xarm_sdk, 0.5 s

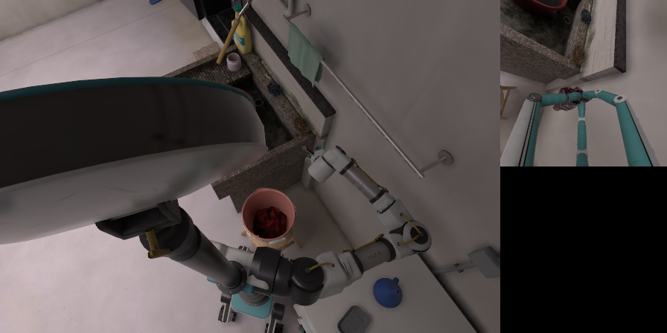R 625 -183 1017, 70 4 -72, 41 -84 35, 3, tips 0 -12 195, 7 -1 198, -5 -2 199. Base. Camera -56 -149 2230, 39 19 -90, 27 -96 -9
arm.set_servo_cartesian([625.0, -183.2, 1017.1, 154.1, -37.1, 42.1])
arm.set_gripper_position(14)
arm.move_thumb(0.0, -11.5, 194.7)
arm.move_index(6.7, -1.1, 198.4)
arm.move_middle(-5.0, -1.8, 198.7)
base.move(0.0, 0.0, 0.0)

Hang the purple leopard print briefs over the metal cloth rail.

arm.set_servo_cartesian([625.3, -183.6, 1017.1, 154.0, -37.1, 42.2])
arm.set_gripper_position(315)
arm.move_thumb(0.0, 16.9, 182.2)
arm.move_index(-41.9, -24.3, 166.2)
arm.move_middle(44.3, -25.9, 165.2)
base.move(-2.0, 1.0, -0.2)
